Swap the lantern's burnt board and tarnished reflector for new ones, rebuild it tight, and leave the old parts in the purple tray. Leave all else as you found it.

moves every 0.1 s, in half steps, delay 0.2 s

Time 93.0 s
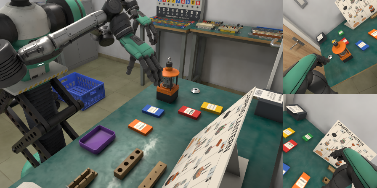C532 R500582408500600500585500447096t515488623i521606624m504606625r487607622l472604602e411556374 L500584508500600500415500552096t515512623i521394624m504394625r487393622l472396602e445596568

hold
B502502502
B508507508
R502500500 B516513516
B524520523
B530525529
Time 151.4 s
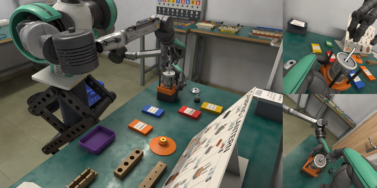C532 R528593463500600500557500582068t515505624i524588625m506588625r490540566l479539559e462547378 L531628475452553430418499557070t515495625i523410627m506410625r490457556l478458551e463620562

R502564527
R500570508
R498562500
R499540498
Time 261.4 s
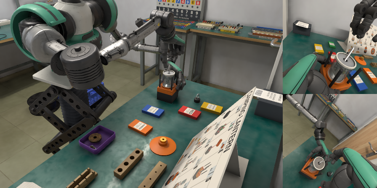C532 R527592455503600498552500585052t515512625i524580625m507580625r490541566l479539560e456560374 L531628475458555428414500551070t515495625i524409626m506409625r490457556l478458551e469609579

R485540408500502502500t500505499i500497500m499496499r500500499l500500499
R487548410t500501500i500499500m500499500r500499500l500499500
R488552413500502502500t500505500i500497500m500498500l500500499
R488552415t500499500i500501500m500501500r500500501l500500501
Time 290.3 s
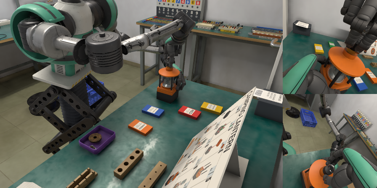C532 R530597471500600500481500598023t515527624i524566625m506565626r490540566l479539559e474556394 L531628475458555428414500551070t516495625i523410627m506410625r490457556l478458551e469609579

R499500498498584500500t501514496i498494498m500492497r500500498l500500498e462474444
R498500500500600498500t503523491i498489496m499486494r500500497
R498498500500598498500t503525490i498487495m499485493r500500497l501500497
R498498500502594500500t503525491i498487496m499484494r500500497e475440477
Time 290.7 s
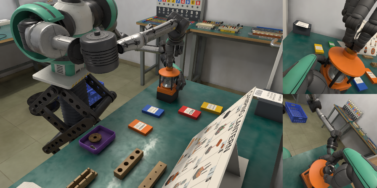C532 R529597470500600499528501596020t515530624i524564625m506565625r490540564l479539558e469551386 L531628475458555428414500551070t515495625i524410626m506409625r490457556l478458551e469609579

R500496502500592500500t503525491m500485494r500500497l501501497
R498496501500592500500r500500497e502470509
R498496501500594500500r500500497l500500498
R500498500500600500500r500500497l500500498
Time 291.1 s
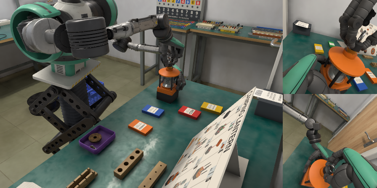C532 R529597471500600499577501564019t515530624i524563625m506564625r490540561l479540555e465542383 L531628475458555428414500551070t515495625i524410626m506409625r490457556l478458551e469609579

R500498502498606500500
R500496502498610500500
R501496502498612500500r499501499l500501499e546480591
R501498502498612501500e542478601
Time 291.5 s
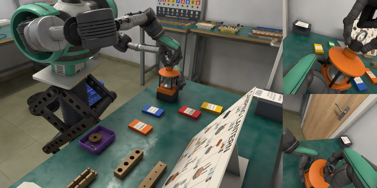C532 R529597471500600500600500495019t515530624i524563625m506564625r491540558l479540553e470539390 L531628475458555428414500551070t515495625i524410626m507409625r490457556l478458551e469609579

R500498502498610501500
R500496500498610501500r500501499l500501499
R500496500500608502500t502523492i499490497m499488495
R500498502500576502500t501510498i499496499m500495499
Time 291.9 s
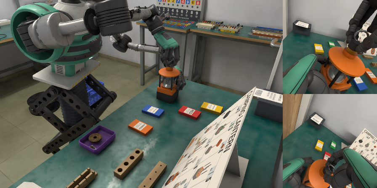C532 R529597471501600500566500425019t515530624i524563625m506564625r490541557l478541552e479536410 L531628475458555428414500551070t515495625i524410626m507409625r490457556l478458551e469609579

R500498502500534502500t500499500i499500500m501500500r500499501l500499501
R498498500i500501500m501501500
R498498500500500500500t501499500i500502500m500501500 Lt501475498
Rt501499500i500502500m500502500
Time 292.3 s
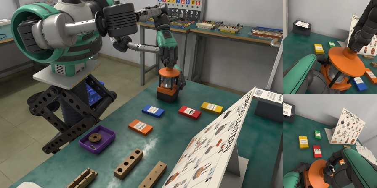C532 R529597471500600500526500404023t514527624i524564625m507566626r490540557l478541552e483541422 L531628475458555428414500551070t515495625i524410626m506409625r490457556l478458551e469609580

Rt500496500i500504500m500504500
Rt500496500i500504500r500500503l500500502
Rr500499504l500499503
R500500500500496500500t500499500
R500500500500464500500i500501500r500501504
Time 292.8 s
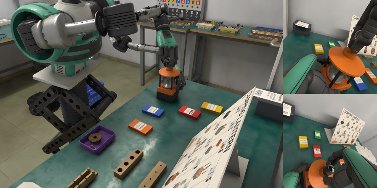C532 R529597471500600500527500404031t515523624i524569625m507570626r490540559l478540553e483540422 L531628475458555428414500551070t516495625i524410626m506409625r490457556l478458551e469609580

R498500500500420500500r500501504l501500502e480458446
R497500497500394500500
R497498497500388500500r500500502
R498500500500388500500l500500502
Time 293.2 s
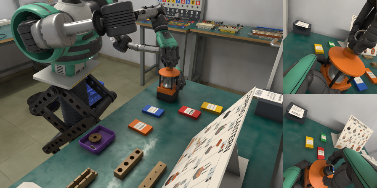C532 R530597471500600500561500421032t515523624i524570625m507570626r490540564l478540556e479535412 L531628475458555428414500551070t516495625i524410626m507409625r490457556l478458551e469609579

R500498500502388500500e458510403
R498500500502388500500l500500502
R499500498502388499500e454524419
R499498498502394499500
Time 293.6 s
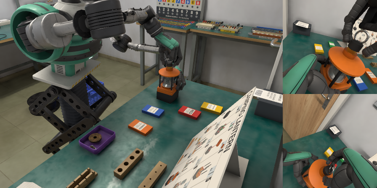C532 R529597471500600499598500481032t515523624i524570625m507570626r490540566l478540558e473536397 L531628475458555428414500551070t516495625i524410626m506409625r490457556l478458551e469609579

R500498498502402500500l501499501
R502500499502408500500
R504500499502410500500
R504500499502408500500
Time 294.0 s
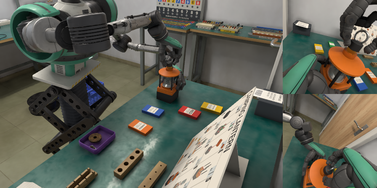C532 R529597471500600498583501555032t515523624i524570625m507570626r490540566l479539560e466541384 L531628475458555428414500550070t516495625i524410626m506409625r490457556l478458551e469609579

R502500500502404500500
R502500500502398500500t500505500i500495500m500494499
R502500500500392500500
R500500500500408498500t500505500i500495500m500494500
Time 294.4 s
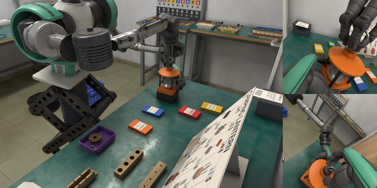C532 R529597470500600499530501595032t515523624i524570625m507570626r490540566l479539560e468552385 L531628475458555428414500550070t516495625i524410626m506409625r490457556l478458551e469609580

R500500500500452500500t500504500i500499500m500501500
R499500498500506500500t500504499i499498499m500498499l500500499e496494493
R499500498500560500500t501514496i499493498m499493497r500500498l500500498e472484452
R499498498498592500500t502519494i499490497m499489496r500500497l501500497
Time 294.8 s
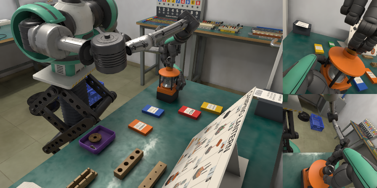C532 R530597471500600500472500596023t515528625i524566626m507566625r490540566l479539560e475557395 L531628475458555428414500551070t516495625i524410626m507409625r490457556l478458551e469609579

R498498500500602500500t503520493i498489497m499488495r500500497
R498498501500600498500t503523491i498487496m500488495r500500497l501500497
R498496501500596498500t504524491m500487495r500500497e472442473
R498496501500594498500r500500497l500500498
